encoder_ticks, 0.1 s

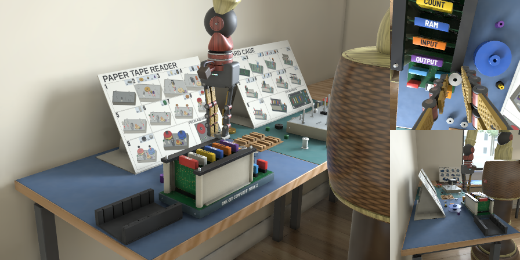R joints -19 21 44 100 -2 14 103, 458 149 146, 1 0 -100, 99 15 1, 23. Torso joints 364. Base. Camera -224 1118 538, 59 -74 -32, -79 -62 -1
1827,2291,2553,3184,2028,2204,3215,23,364,0,0,2048

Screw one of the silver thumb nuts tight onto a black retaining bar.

1829,2292,2553,3180,2049,2211,3523,19,364,0,0,2048
